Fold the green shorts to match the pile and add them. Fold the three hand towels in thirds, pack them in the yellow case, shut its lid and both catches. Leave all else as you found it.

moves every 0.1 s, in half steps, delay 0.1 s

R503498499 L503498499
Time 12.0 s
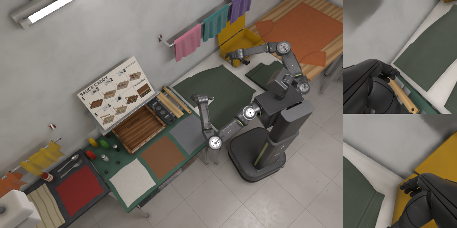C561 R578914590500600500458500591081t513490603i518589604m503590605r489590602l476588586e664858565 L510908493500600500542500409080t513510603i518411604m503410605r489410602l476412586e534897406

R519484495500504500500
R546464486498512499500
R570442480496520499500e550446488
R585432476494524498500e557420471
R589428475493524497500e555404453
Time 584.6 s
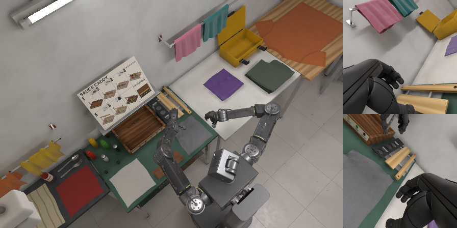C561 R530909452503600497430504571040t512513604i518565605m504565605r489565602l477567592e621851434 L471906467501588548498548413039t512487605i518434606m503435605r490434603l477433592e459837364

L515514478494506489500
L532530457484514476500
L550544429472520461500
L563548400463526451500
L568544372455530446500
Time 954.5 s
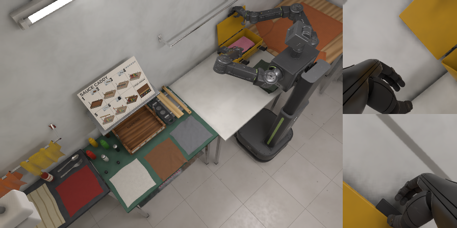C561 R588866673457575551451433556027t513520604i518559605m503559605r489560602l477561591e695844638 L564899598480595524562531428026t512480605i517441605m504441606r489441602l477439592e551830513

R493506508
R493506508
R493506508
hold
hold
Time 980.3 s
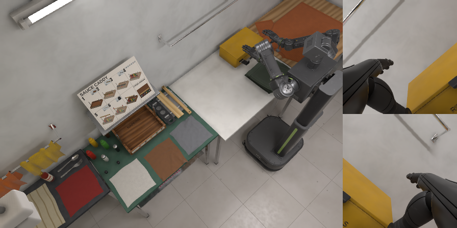C561 R657909637458577549450436558081t512496605i521614589m503620594r487614589l470600576e761872599 L616909602458577548550564441080t510502605i521387589m503381594r487385589l470400576e619826539

Rt499500500 Lt500501500
Rt502497500 Lt500498500
Rt500497499
Rt499502500
Rt498503500 Lt500501500
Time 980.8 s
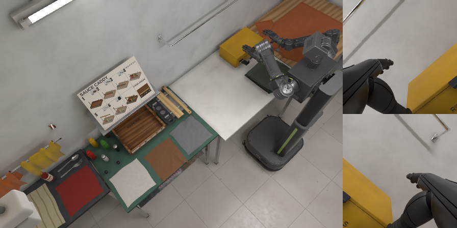C561 R657909637458577549450436558081t512493604i521614589m503620594r487614589l470600576e761872599 L616909602458577548550564441080t511502605i521387589m503381594r487385589l470400576e619826539

Rt498501500
Rt501499500
hold
Rt501500500 Lt500499500
Rt499501500
hold
Rt500501500 Lt500501500
Rt501500500
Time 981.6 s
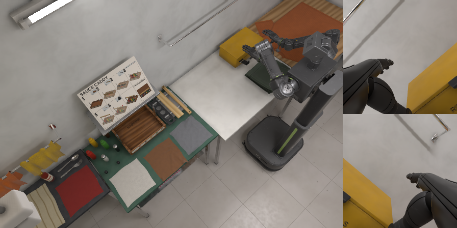C561 R657909637458577549450436558081t511496604i521614589m503620594r487614589l470600576e761872599 L616909602458577548550564441080t511502605i521387589m503381594r487385589l470400576e619826539

Rt502500500
Rt502499500 Lt500499500
hold
R498498499 L498498499 B499500500
R495498502 L496498500 B497500500
R491498505t499500500 L492500503502500501500t500501500 B494500500
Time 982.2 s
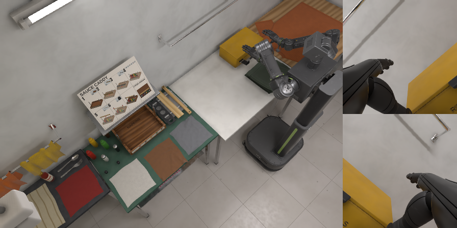C561 R657909637458577549450436558081t513495604i521614589m503620594r487614589l470600576e761872599 L616909602459577548550564441080t511502605i521387589m503381594r487385589l470400576e619826539

R488498508 L489500506 B492500500
R486498514t499501500 L487498512 B490500500
R482498519 L482496519t500499500e484512498 B488500500
R479498522 L479498522e480514496 B487500499
R476496523t501500500 L476498523e480516496 B486500499
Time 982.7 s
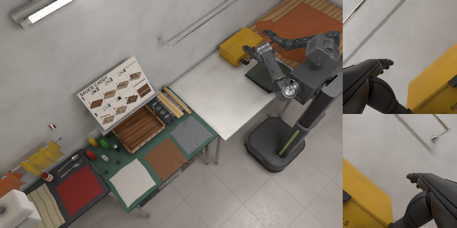C561 R658909636458577549451436558081t512496604i521614589m503620594r487614589l470600576e762874596 L617909602458577549550564442080t511502605i521387589m503381594r487385589l470400576e621828535

R475498525t501499500 L475500525t500500499e482516497 B484500500
R474498526 L474498526t500501500e484516498 B483500500
R474496526 L474496526t500502500 B484500500
R474498526t499500500 L474498526t501502500 B484500499
R472498528 L472500528t500500499 B485500499
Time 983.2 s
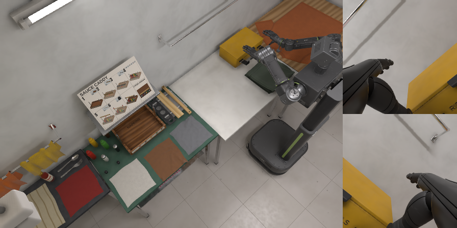C561 R658909636458577549451436558081t513495604i521614589m503620594r487614589l470600576e762877591 L617909601458577549550564441080t511503605i521387589m503381594r487385589l470400576e623830528

R474498526 L475498525t500498500 B485500500
R476498523 L479496522t499499500 B487500500
R481496520 L480498518t502501500 B488500500
R483498515 L483498517t501502500 B490500500
R486498514 L484500513t500501500 B492500500
